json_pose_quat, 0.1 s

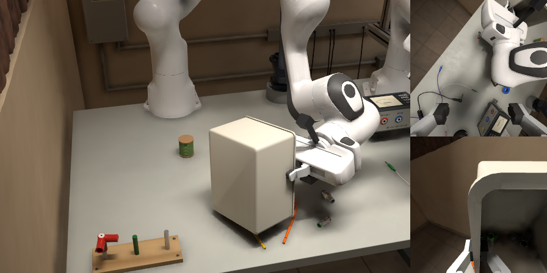R 607 -81 146, 64 -76 -11, -77 -62 -16, 3. L 520 221 300, 5 -43 -90, -64 -70 30, 80. Camera 1402 -259 759, -84 0 -55, 1 100 -1
{"right": {"position": [0.607, -0.081, 0.146], "rotation": [0.232, 0.646, -0.370, 0.626], "gripper": 0.003}, "left": {"position": [0.520, 0.221, 0.300], "rotation": [0.201, 0.918, -0.329, 0.097], "gripper": 0.080}}

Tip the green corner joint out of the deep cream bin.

{"right": {"position": [0.604, -0.079, 0.144], "rotation": [0.240, 0.636, -0.361, 0.638], "gripper": 0.000}}
